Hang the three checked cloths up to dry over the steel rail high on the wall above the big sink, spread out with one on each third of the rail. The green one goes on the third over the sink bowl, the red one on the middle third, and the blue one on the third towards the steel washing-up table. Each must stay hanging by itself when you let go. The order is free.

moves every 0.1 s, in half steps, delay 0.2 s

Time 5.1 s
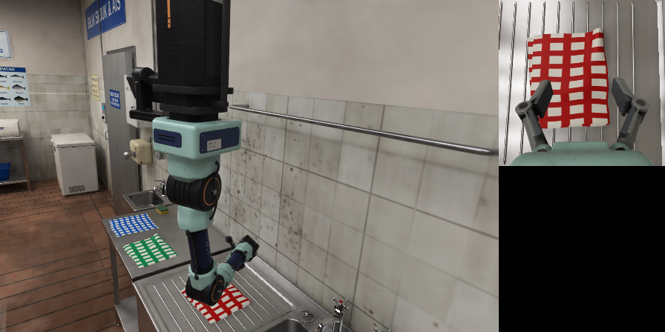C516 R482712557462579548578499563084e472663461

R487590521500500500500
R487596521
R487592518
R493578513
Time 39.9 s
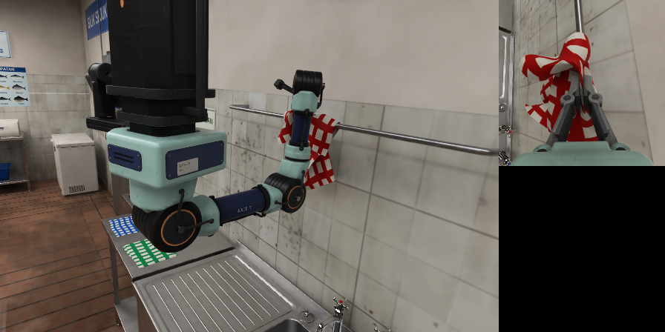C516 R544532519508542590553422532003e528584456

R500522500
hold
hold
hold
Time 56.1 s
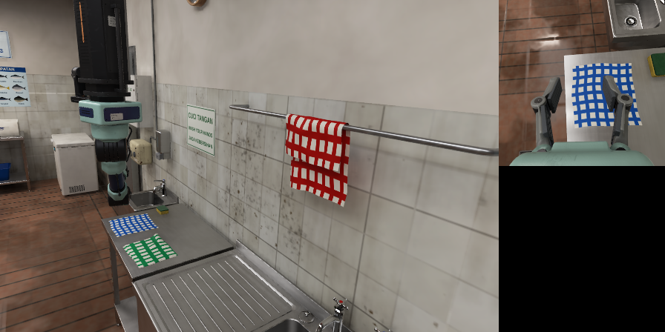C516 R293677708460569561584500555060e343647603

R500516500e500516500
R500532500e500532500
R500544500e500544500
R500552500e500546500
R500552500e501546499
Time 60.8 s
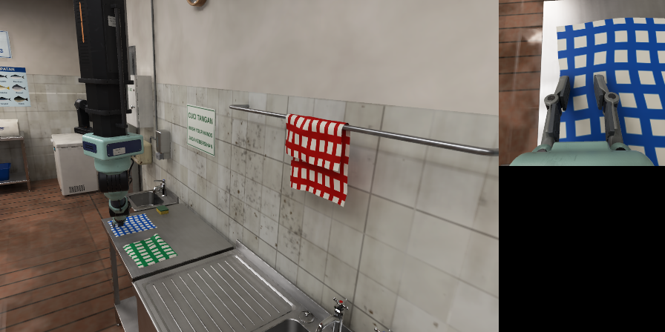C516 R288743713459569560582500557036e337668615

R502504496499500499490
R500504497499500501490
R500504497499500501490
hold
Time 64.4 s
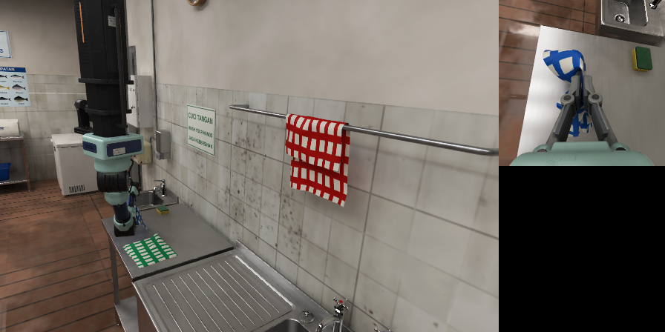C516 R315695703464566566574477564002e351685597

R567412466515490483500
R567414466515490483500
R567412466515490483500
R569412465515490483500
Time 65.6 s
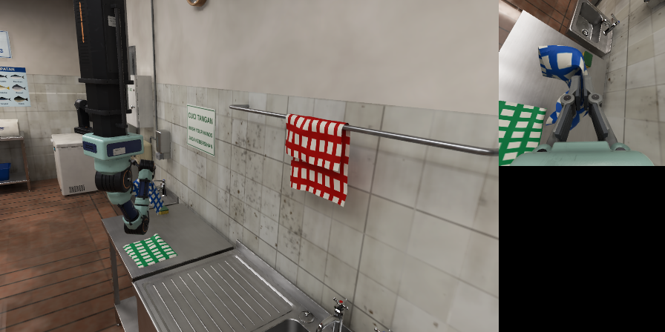C516 R348652685469557576552443564002e364684600

hold
hold
hold
hold
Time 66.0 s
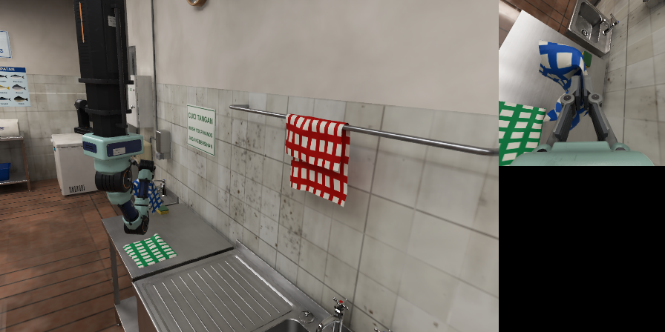C516 R348652685470557576552443563002e364684600

hold
hold
hold
hold
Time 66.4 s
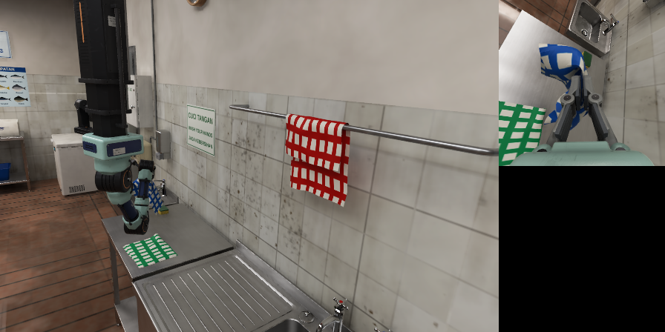C516 R348652685470557576552443563002e364684600

hold
hold
hold
hold
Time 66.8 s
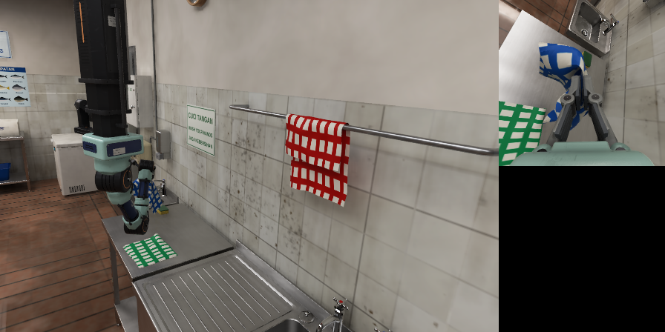C516 R348652685470557576552443563002e364684600

hold
hold
hold
hold
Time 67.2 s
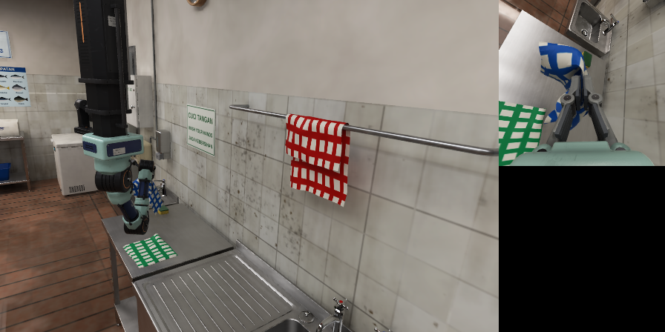C516 R348652685470557576552443563002e364684600

hold
hold
hold
hold
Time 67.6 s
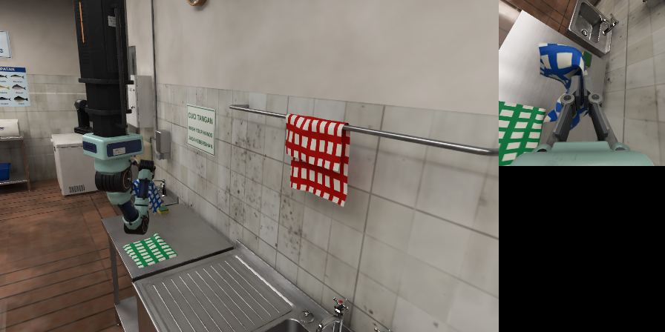C516 R348652685470557576552443563002e364684600

hold
hold
hold
hold
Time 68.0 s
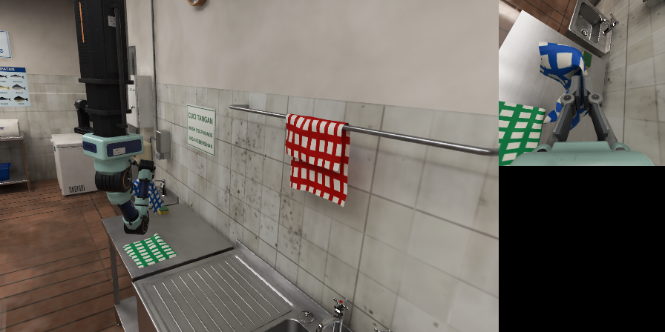C516 R348652685470557576552443563002e364684600

hold
hold
hold
hold
hold
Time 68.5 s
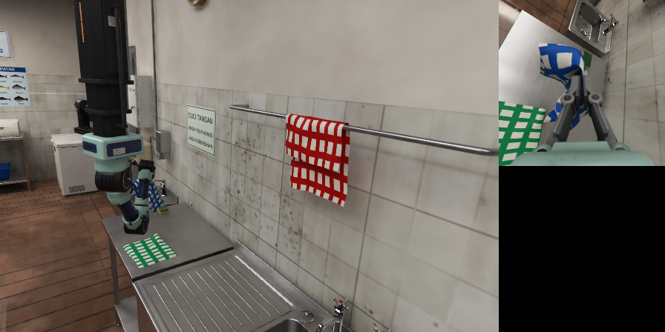C516 R348652685470557576552443563002e364684600

hold
B499500500
B494503500
B485508500
B475513500
B464518500
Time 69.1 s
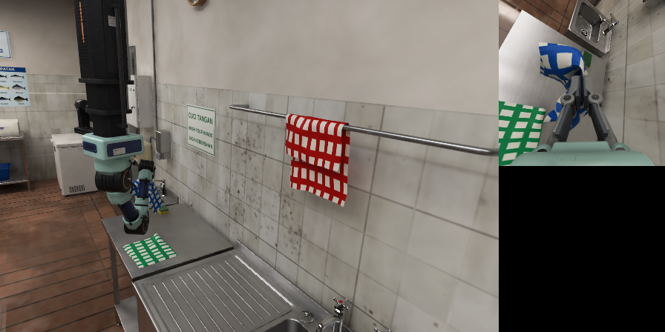C516 R349652684470557576552443563002e365684598

B456523500
B448527500
B443529499
B441530499
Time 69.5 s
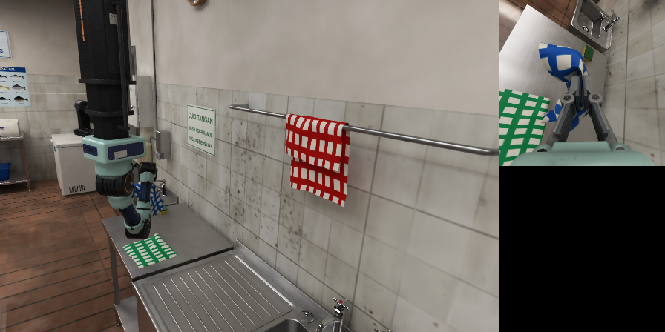C516 R357652668470557576552443563002e375684580

B439531500
B441530500
B443529500
B449526499
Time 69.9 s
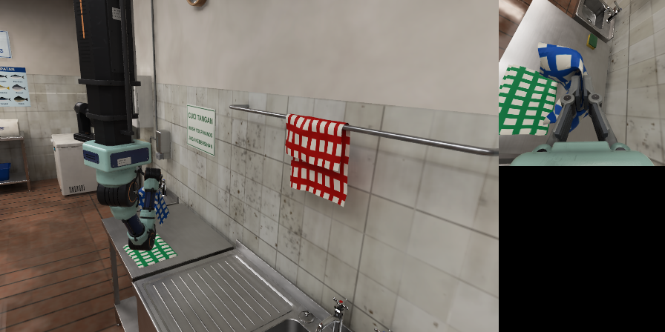C516 R370652644470557576552443563002e388684556

B456523500
B465518500
B475513500
B486508500
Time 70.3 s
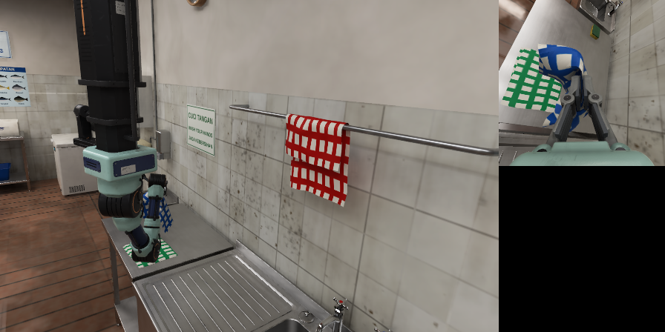C516 R382652623470557576552443563002e399684537

hold
hold
hold
hold
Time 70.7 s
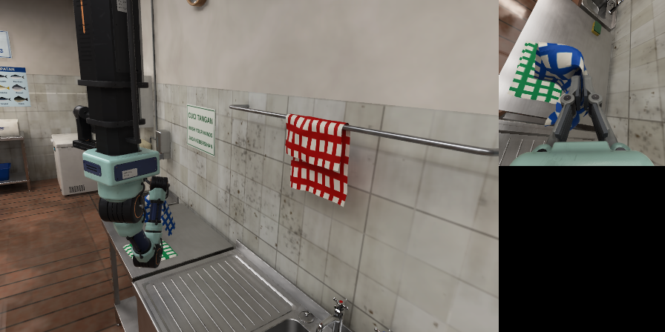C516 R384652618470557576552443563002e400684533

hold
hold
hold
hold
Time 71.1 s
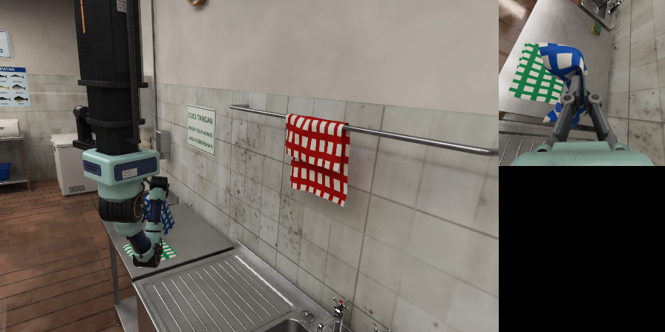C516 R384652618470557576552443563002e400684533

hold
hold
R500498500
R500490500e500490500
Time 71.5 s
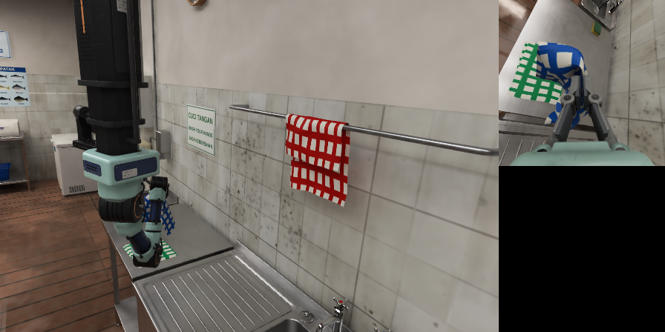C516 R384652618470557576552443563002e400684533

R500476500e500476500
R500462500e500462500
R500452500e500454503
R500444500e500448508
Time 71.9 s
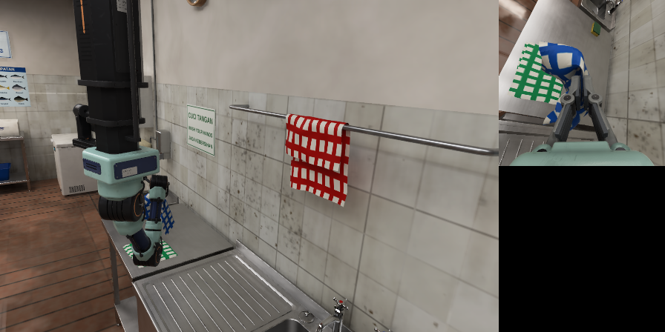C516 R384650618470557576552443563002e400682534

R500448500e500452506
R500456500e501456501
R500460500e500458500
R500458500e500458500
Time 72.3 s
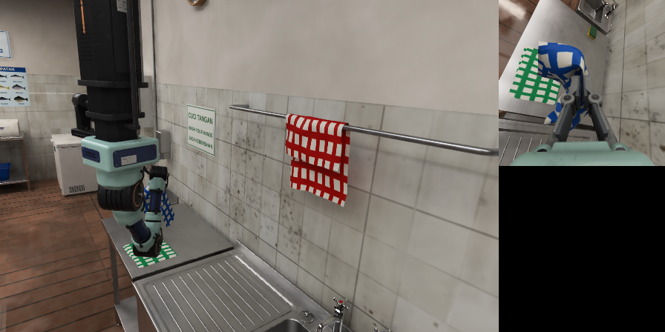C516 R384638618470557576552443563002e400670535

R500458500e500458500
R500458500e500458500
R500460500e499460499
R500458500e499458499
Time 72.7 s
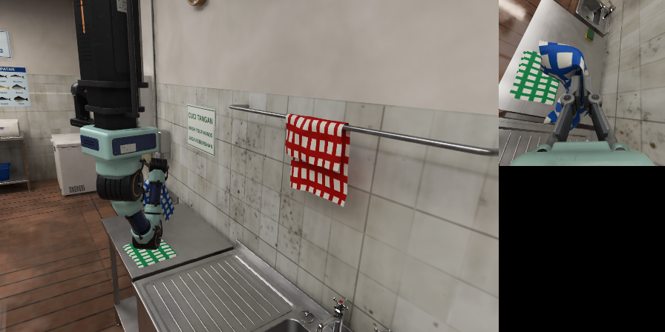C516 R384629618470557576552443563002e400661535

R500460500e500458497
R500458500e499458499
R500464500e500460494
R500472500e499468490
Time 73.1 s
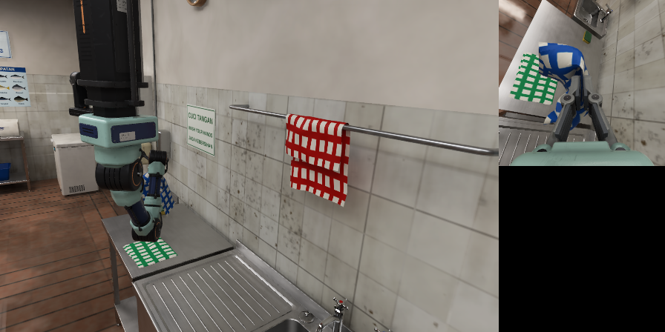C516 R384621618470557576552443563002e400652535

Re500482492
hold
hold
hold
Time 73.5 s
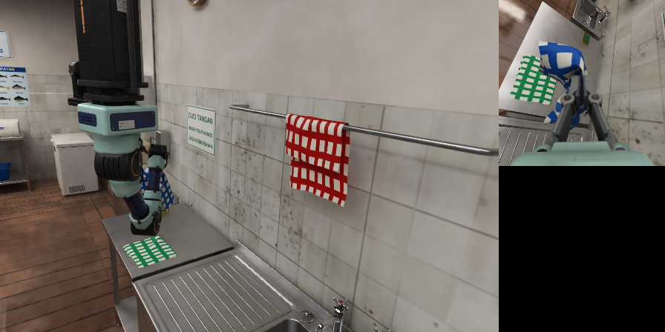C516 R384616618470557576552443563002e400648533

hold
hold
hold
hold
